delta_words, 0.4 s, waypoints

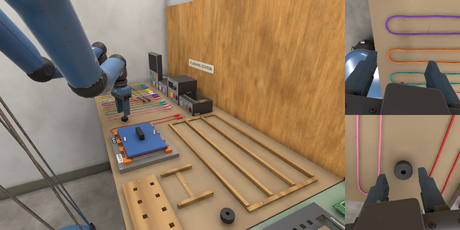R -240 365 851, 0 100 0, 71 0 -71, 48. L -375 328 1043, 0 100 0, 97 0 23, 76. Base. Camera 405, -1 42 91, 100 2 0

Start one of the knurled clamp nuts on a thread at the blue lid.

R right 1 down 24 near 1 tipaway 0 L right 0 B500500500
